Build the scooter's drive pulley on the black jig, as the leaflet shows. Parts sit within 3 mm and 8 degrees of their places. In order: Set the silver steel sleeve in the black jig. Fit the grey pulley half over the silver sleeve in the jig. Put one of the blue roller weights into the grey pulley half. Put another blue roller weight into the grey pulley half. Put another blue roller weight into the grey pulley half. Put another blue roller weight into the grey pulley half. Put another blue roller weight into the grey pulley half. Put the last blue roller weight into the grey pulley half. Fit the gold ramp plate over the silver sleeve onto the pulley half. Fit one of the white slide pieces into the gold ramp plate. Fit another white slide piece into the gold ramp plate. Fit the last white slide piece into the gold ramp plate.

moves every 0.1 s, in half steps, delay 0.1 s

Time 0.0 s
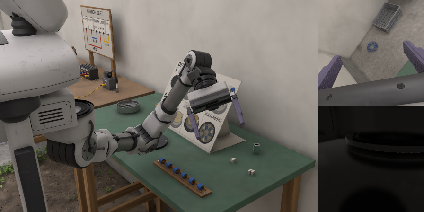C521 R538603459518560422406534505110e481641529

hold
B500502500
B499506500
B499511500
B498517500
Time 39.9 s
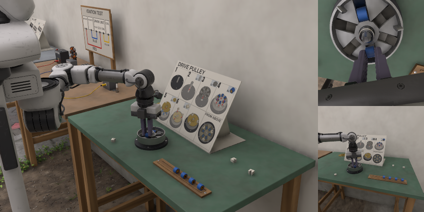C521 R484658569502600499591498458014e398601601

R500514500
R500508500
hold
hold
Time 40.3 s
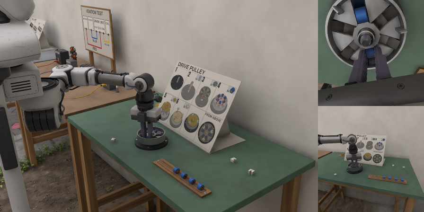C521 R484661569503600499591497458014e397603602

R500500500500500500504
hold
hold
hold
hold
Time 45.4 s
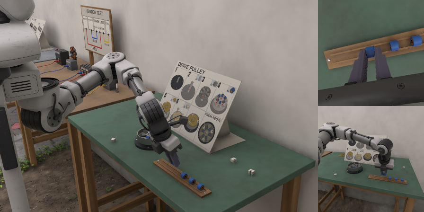C521 R509656513530593520555500416014e454588583

R463442575491522515500
R456466590491524517500e381506557
R453484598491524517500e380518549
R451496599493524517500e386528539
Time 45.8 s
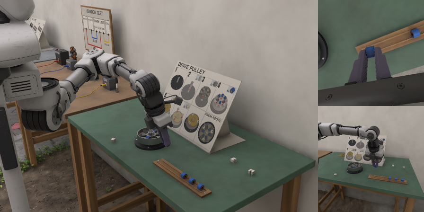C521 R501646530523597510542500409014e434586593

R450500601493526517500e394530529
R450500601493526519500e401524520
R450500601495524519500
R453504599497524518500
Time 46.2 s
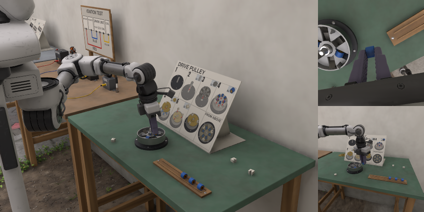C521 R491645551512599502525499403014e411592600

R453506598497524518500e435514503
R459510584498518514500e449510500
R466512567499512508500e456510499
R479514543
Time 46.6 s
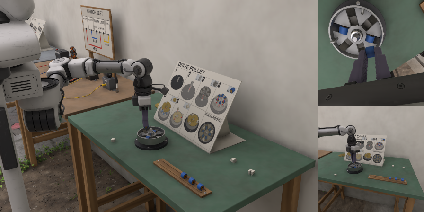C521 R482647570501600499511499401014e397595601

R490514525
R496510510
hold
hold
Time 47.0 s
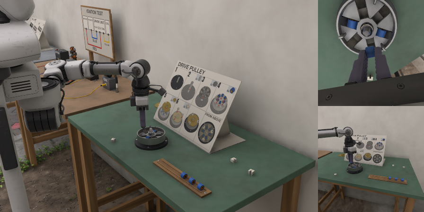C521 R480649575500600499509499400014e392598601

hold
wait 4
R500512500
R500526500500500498500
R500540500
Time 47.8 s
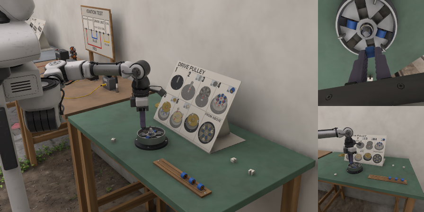C521 R480651575500600499509499400014e392598601

R500544502500500498500
R500538502e494514501
R500526500
R498516500
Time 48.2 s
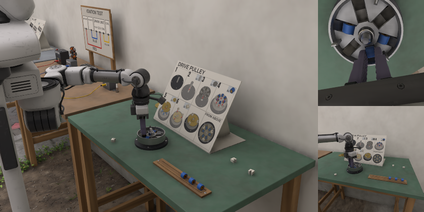C521 R480659575502600499509499400014e391603601

R500514500
R500508500
hold
R500500500
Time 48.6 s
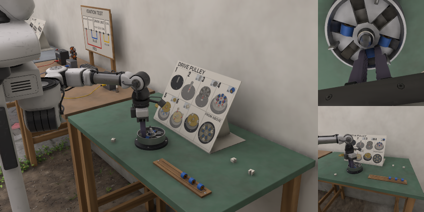C521 R480661575502600499509499400014e391604601

hold
hold
hold
R500500500500500500504
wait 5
R500488500
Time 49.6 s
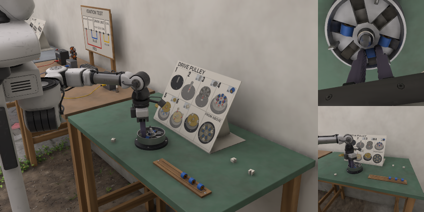C521 R480661575502600499509499400018e391604601

R500472500
R500450498
R503436494500498498500
R515440472501494496500e516464499
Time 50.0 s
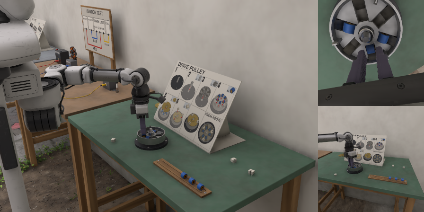C521 R480656575502600499509499400018e391602601

R529452448501488492511e533466499
R541470424504484489500e551474500
R550484411504480487500e565482501
R553494405502478486500e578482497
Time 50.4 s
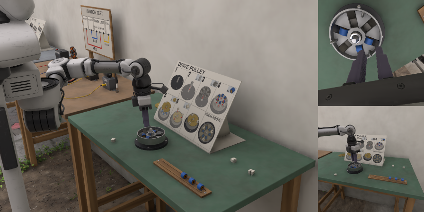C521 R485645565507600501517500401018e397595601

R553498405503478484500e583478492
R551500405505480485500e587472486
R553500405507480485500
R552500407507478485500
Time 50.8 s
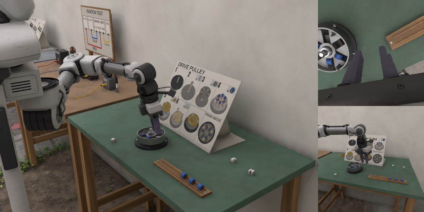C521 R496644545517598505532500405029e415590599

R552502407506478487500
R552504407506478487500e612470450
R552508407506480487500
R550514411507480485500
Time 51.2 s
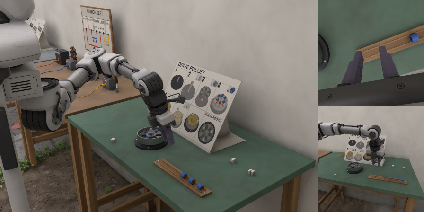C521 R507645525525596513546500411029e438584591

R547524417506482487500
R538534433506486491500
R524540453503492494500e557506453
R512536476e531508473
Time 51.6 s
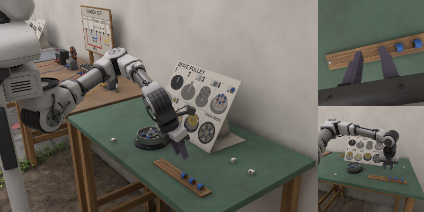C521 R516650508531593521557500418029e459583577

R506524491e514510488
R500514498e504510499
R500504500500500500500
hold
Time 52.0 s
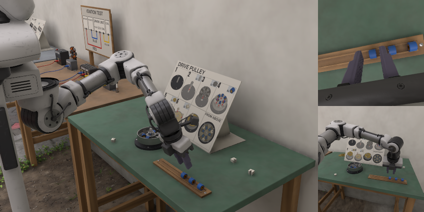C521 R518655505531592522558500419029e464585574

hold
R500508500
R500520500500502500500
R500532500
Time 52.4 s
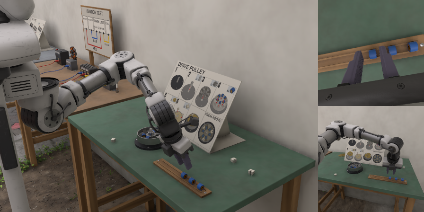C521 R518656505531592522558500419029e464585574

R500536500500502500500
R500530500
R498520500
hold
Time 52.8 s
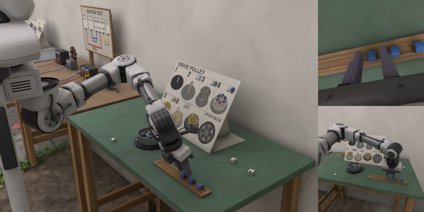C521 R518663505532592522557500418029e465589574

R500502500
hold
R500500500500500500483
hold
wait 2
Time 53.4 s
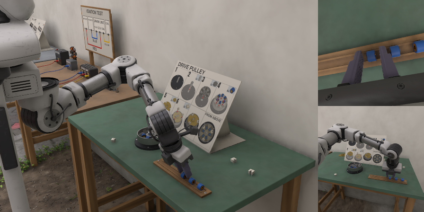C521 R518664504532592522557500418029e465590574

hold
hold
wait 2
R500488500
R500472502
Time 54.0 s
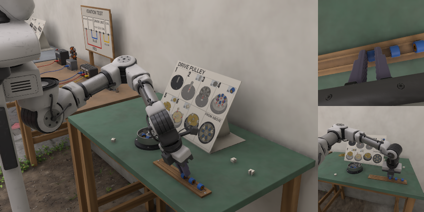C521 R518664504532592522557500418014e465590574

R498446512500504500500
R494428523500508500500e459460526
R486428548500514502500e434460544
R478442571500518502500e411474560
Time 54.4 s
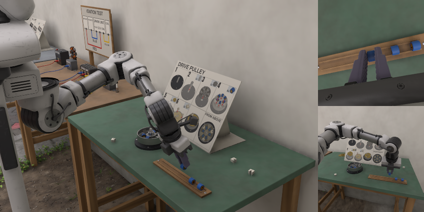C521 R517654507532592521555500416014e461584577

R475462589498520500500e395494567
R471480597498522500500e385508568
R471492601500522500500e382518561
R471500601500522500500e382524551
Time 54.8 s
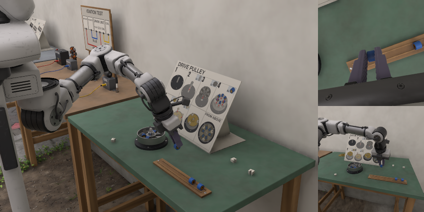C521 R512644524535592516542499409014e440582590

R471502601500522502500e383528541
R471502601500522502500e385530531
R471500601500522500500e389534522
R471500601500520500500e394532514
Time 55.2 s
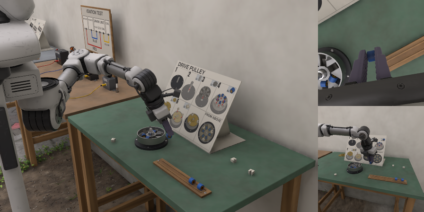C521 R506644546536593510527499404014e415588599

R471504599500520500500e404528506
R472508593500520500500
R476510581500514500500
R481512566500508502500
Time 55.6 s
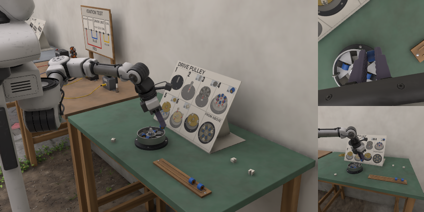C521 R500645566538592504513499401014e394595600

R489514543
R494512523
R499508508
hold
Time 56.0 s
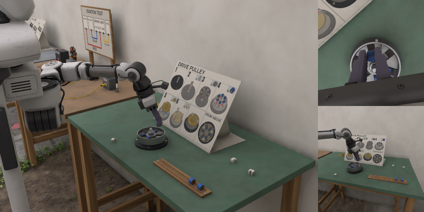C521 R497648577537593503509499400014e388599600

hold
hold
R498514500
R498528500500502498500e496510499
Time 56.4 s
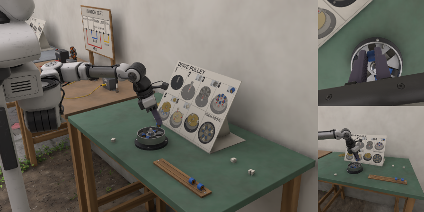C521 R497648577537593503509499400014e388599600

R498540500e492518501
R498542500e494522501
R500536500e498520502
R500524500e502512500
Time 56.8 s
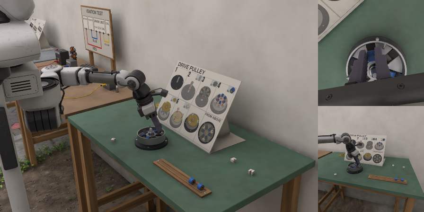C521 R497657577538592503508499400014e387603600

R500516500e500504500
R500514500
R500508500
hold
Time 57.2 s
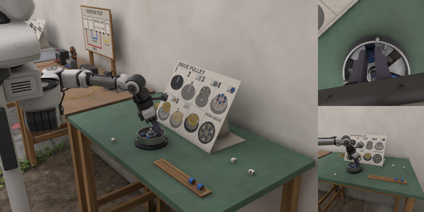C521 R497660577538592503508499400014e387604600

hold
R500502500500500500504
hold
hold
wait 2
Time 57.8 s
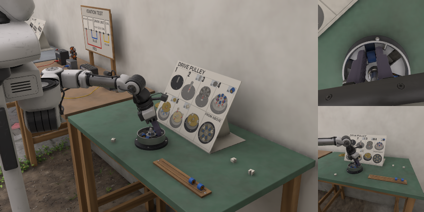C521 R497660577538592503508499400018e387605600

hold
R500486500
R500468498
R501448496
R504438487500498500500
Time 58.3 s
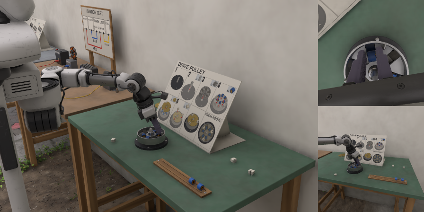C521 R497657577538592503508499400018e387603600

R513444460500492500500e528458501
R524458429500486500511e559458502
R530476406500482500500e579458501
R532488396500480500500e594462498
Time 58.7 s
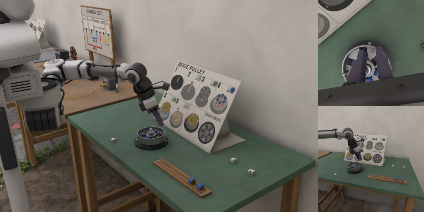C521 R499646569538592505514499401018e393595600

R532496394502480500500e605466493
R534498394502480500500e616466483
R534500394500480498500e618468473
R534500394500478498500e622470464
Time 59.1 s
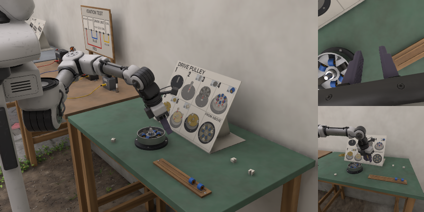C521 R506644546537592511528500404029e415588599

R532500396500478500500e623476454
R534500394500480500500e623478442
R534502394500480498500e619482433
R532508396500480498500e614488424
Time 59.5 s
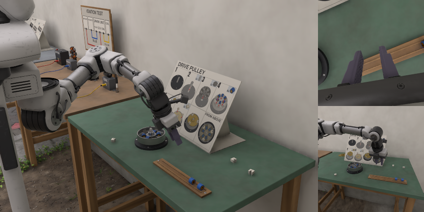C521 R513644524535592516542500409029e441582589

R532516398500480500500e607496419
R531528404500480500500e598506415
R525538423500486500500
R517546446500492498500
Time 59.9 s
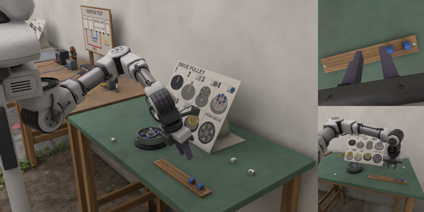C521 R520648502532592522555500417029e464581572

R509540473
R502528488
R500514498
hold
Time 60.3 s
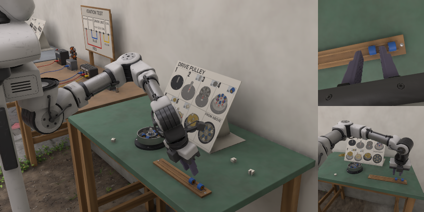C521 R522656495532592523558500419029e472585565

hold
hold
hold
R500510500
R498520500500502502500
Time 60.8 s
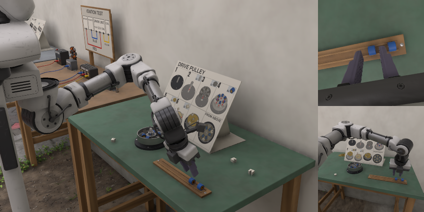C521 R522657495532592523558500419029e472586565

R498532500
R500536500500502500500
R500530500e504510499
R500520500e502504498
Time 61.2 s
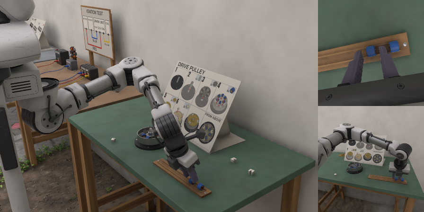C521 R522663495532592522557500418029e472589566

hold
hold
R500500500500500500483
hold
hold
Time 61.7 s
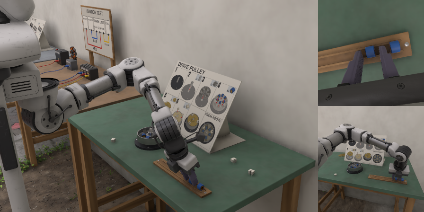C521 R522665495532592522557500418029e473590565

hold
hold
hold
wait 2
R500486500
